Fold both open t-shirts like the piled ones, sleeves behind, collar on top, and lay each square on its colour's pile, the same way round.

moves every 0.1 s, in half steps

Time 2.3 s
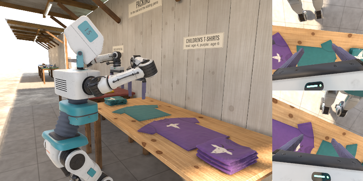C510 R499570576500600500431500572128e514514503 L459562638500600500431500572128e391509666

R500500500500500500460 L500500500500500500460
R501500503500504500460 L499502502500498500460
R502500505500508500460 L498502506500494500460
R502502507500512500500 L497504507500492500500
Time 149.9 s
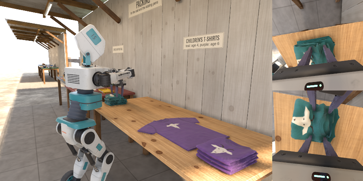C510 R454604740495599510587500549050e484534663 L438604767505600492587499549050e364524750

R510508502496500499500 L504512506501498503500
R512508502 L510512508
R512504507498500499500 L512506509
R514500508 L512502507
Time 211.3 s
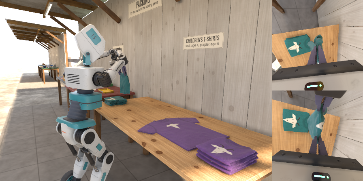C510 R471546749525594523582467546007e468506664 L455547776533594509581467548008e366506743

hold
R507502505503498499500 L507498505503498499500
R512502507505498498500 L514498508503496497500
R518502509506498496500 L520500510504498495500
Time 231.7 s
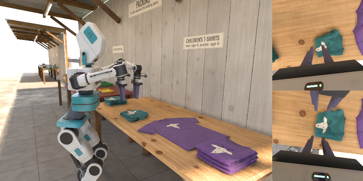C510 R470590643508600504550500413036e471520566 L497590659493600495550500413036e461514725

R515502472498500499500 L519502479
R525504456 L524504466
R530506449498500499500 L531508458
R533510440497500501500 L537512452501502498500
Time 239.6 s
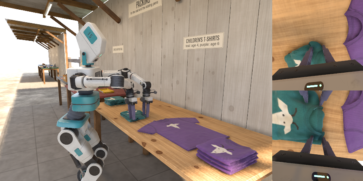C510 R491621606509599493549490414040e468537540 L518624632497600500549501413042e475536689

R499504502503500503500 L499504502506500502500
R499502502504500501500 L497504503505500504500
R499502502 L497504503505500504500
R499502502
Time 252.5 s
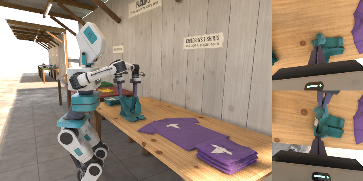C510 R465585646510599496549492413003e470515575 L496589664498599489550491414006e456517735

hold
hold
R500500500
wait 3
L503500499 B500500502
R501500498498502499500 L503500497 B500500504
R501500496 L501500496500502500500 B500500505
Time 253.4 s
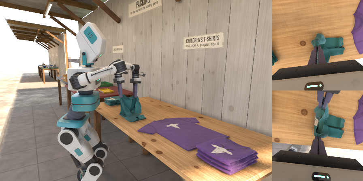C510 R465585647510599496549491413003e470515575 L496589664498599489550491414006e455517734

R501500496 L500500494 B500500507
R500500494500502500500 L503500493500502500500 B500500509
R501500492 L504500491 B500500510
R502500490500504500500 L503500486500504500500 B500500512
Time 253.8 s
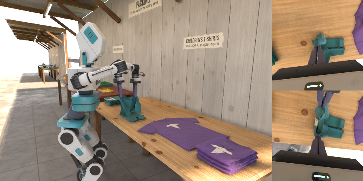C510 R465585647510599496550491414003e471515576 L495589666498599489551491415006e454517735

R502500488500504500500 L505500482500506500500 B500500514
R502500488500504500500 L507500481498506499500 B500500515
R503500486500506500500 L508500479498504499500e509492482 B500500517
R505500482500506500500 L507500477500506500500e512492479 B500500518
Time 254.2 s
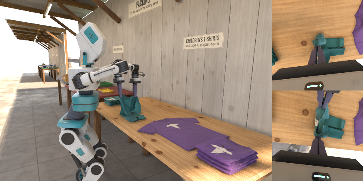C510 R465585648510599496551491414003e474515578 L495589667498599488552491415006e451516735

R505500481500506500500 L507498475500506500500 B500500519
R505500481500508500500 L508500473500506500500 B500500520
R503500480500508500500 L509500471500508500500 B500500521
R504500478500508500500 L511500470500508500500 B500500522
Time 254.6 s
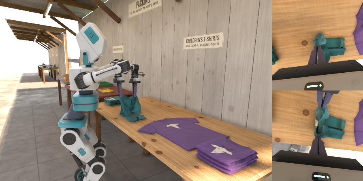C510 R464585649510599496552491415003e478515579 L495589668498599488552491415006e448516734

R505500476500508500500 L510500468500508500500 B500500523
R505500476500508500500 L510500468501508498500 B500500523
R505500474500508500500 L511500466501508498500 B500500523
R505500474500510500500 L512500464498510499500 B500500523
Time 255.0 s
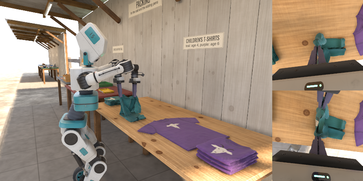C510 R464585649511599497552492415003e482515581 L494589668499599489553491416006e445516732

R505500474500510500500 L512500464498510499500 B500500523
R507500475498510499500 L511500466500508500500 B500500523
R505500474498508499500 L513500466500508500500 B500500523
R505500474500508500500 L513500464500510500500 B500500523
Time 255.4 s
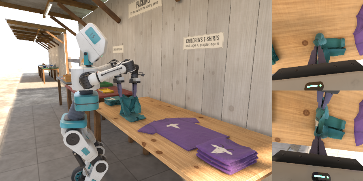C510 R464585649511599496552491415003e486514583 L494589668498599488553491416006e443517730

R505500474499510502500 L512500464500510500500 B500500522
R505500474499510502500 L511500466500508500500 B500500521
R505500476500508500500 L510500468500508500500 B500500520
R505500476500508500500 L510500468500508500500 B500500519
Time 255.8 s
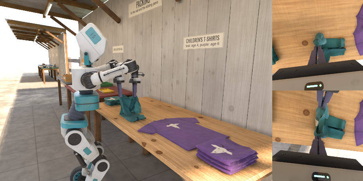C510 R464585649510599496552492415003e489515584 L494589668498599489553491416006e440517726

R507500477500508500500 L510500468500508500500 B500500518
R506500479500508500500 L509500469499508497500 B500500517
R505500481498508499500 L510500474499508497500 B500500516
R503500482498506499500 L509498476500506500500 B500500514
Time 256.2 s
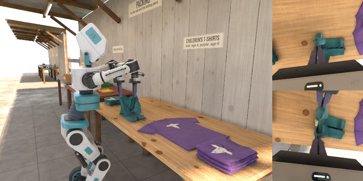C510 R465585649510599496551491415003e492515585 L495589667499599488552491415006e438518724

R505500482500506500500 L507500475500506500500 B500500512
R505500482500506500500 L507500477500506500500 B500500511
R503500486500504500500 L507500481500504500500 B500500509
R502500488500504500500 L506500485500504500500 B500500507
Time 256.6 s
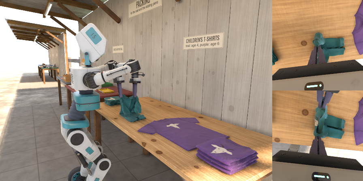C510 R465585648510599496551491414003e494515585 L495589666498599488551491415006e438519721

R502500490500504500500 L505500487500504500500 B500500505
R501500492 L502500488 B500500504
R500500494500502500500 L502500490500502500500
R502498494 L503500493
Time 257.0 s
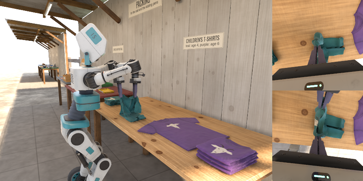C510 R465585647510599496550491414003e495515584 L495589665498599488550491414006e438519719

R501498496500502500500 L502500494500502500500
R501500498 L501500496
hold
hold
hold
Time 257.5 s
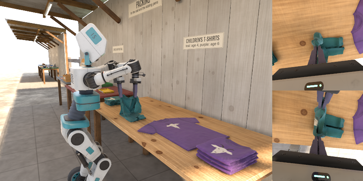C510 R465585646510599496549491413003e495515583 L496589664498599488550491414006e438519718

Re504510501
Re507524503
Re509530505
R499500504e509532510 L499500502
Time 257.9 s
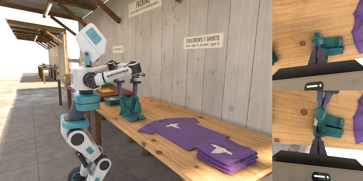C510 R465585646510599496549491413003e496519584 L496589664498599488550491414006e438519718

R493502512 L494500511
R488506521498500499500 L488504519
R482508530497500501500 L485506528499500497500
R479510539 L480508535
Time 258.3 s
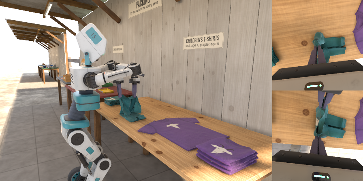C510 R463586651510599495549491413003e496521591 L494590668499599488550490414006e436519723

R474516546497500501500 L478512541
R472520551497500501500 L474516546501500498500
R471524555499500502500 L473520550
R469526554499500502500 L473524548
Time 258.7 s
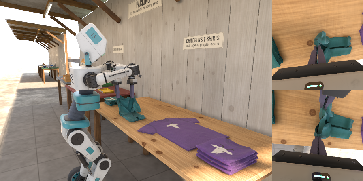C510 R456590662509599493549490414003e493523605 L488593678500599488549490414006e430520733

R470530551 L474528546
R473536548 L477530545
R474540546502500501500 L477536543502500501500
R477546543 L478542541
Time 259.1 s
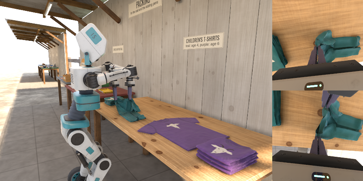C510 R450598673508599492549489414003e488527617 L482600688500599489549490414006e424523742

R478550541504500501500 L479546537502500501500
R479550539 L479548537
R479546539 L480544535
R479542537502500501500e478536535 L480538535502500501500
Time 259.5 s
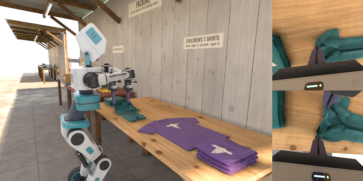C510 R445609682508599493549490413003e484533626 L478611696500599489550491414006e419528747

R480538535e480536531 L480534535e480512518
R481532533 L483530534e478508519
R481528533 L483526532e478506517
R484526530 L485522528
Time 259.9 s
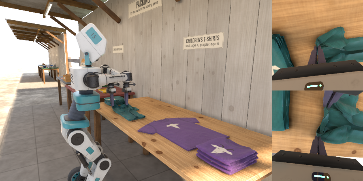C510 R441617689507600494549491413003e479539633 L474618704500600490549491413006e414530751

R487520523 L486516525
R488514519 L488512519
R492510516 L492510516
R494508511 L494506511
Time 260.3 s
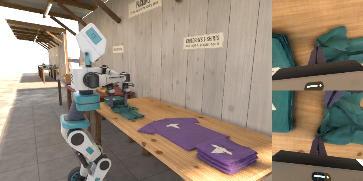C510 R438620694507600494549491413003e475542636 L471621708500600490549492413006e411532754

hold
hold
hold
hold
R500500500500500500521 L500502500500500500519
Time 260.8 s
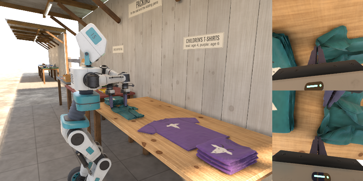C510 R438621694507600494549491413003e474542637 L471621709500600490549492413006e410532754

hold
hold
hold
hold
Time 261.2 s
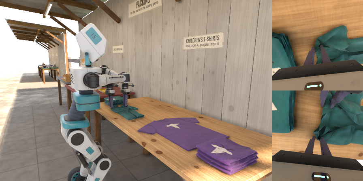C510 R438621694507600494549491413024e474542637 L471621709500600490549492413025e410532754

hold
hold
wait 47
L499500502
R499500504502500501500 L499500504
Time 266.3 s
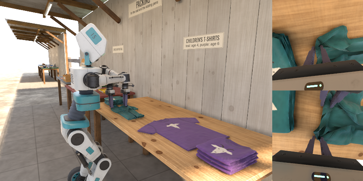C510 R438621694507600494549491413024e474542637 L471621709500600490549492413025e410532754

R498500506 L498500506
R495500507503500503500 L495502509502500501500
R495502509505500504500 L493502512504500501500
R494502511507500503500 L492502514505500504500
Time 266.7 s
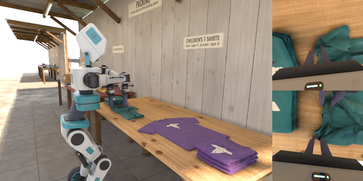C510 R437621696505600497549495413024e475542636 L469621711499600492549494413025e409532755

R493500512509498504500 L489502517507498505500
R493500512509498505500 L489500517507500503500
R492500514509500505500 L491500518507500503500
R492498514511500506500 L490498522509500505500
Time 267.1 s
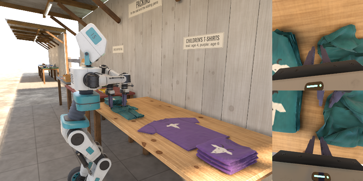C510 R435621699502600504550503413024e476543635 L467621715496600497550500413025e409531755

R491494514512500507500 L488494521509500505500
R493488512512500507500 L488488519509500505500
R494484511511500506500 L489482517509500505500
R498480506507500505500 L494478511507500505500
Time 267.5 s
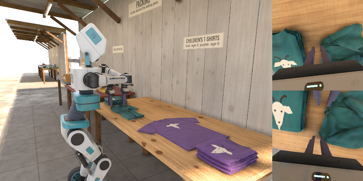C510 R434618702497599513550513414024e479544632 L465618719492600504550507414025e409529754

R501474496504498501500 L499474504
R507466481498494499500 L503464499500500500500
R514456469495492496500 L505456493498500499500
R523448457493488495500 L506448489496500499500
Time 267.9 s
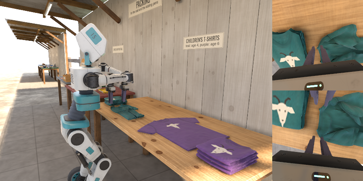C510 R436610697498599512554511417024e482539629 L465610719492600504550507414025e409525754

R524444449491486495500 L508444486495500496500
R524446449489488494500 L508446486495500496500
R522452453489488494500 L508452486493500497500e494480498
R519462460489490494500 L509460488493500497500e497482497
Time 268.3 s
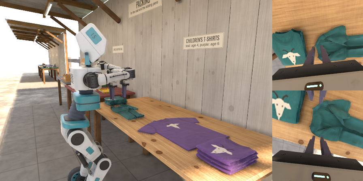C510 R441598686501600505562503422024e486532623 L467598716495600499550502413025e407521754

R514470469491492495500 L508470490
R506484483 L504486495498500499500
L501496498
hold
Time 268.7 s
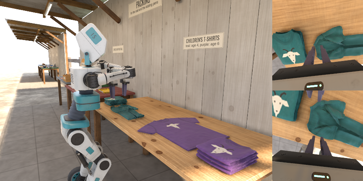C510 R443595683503600502564500423024e486529621 L468595715495600498550500413025e406519754

hold
R505500491499500502516 L500502496500502500515
R511500483499498502500 L498502489
R517500477500496500500 L497500484501504498500
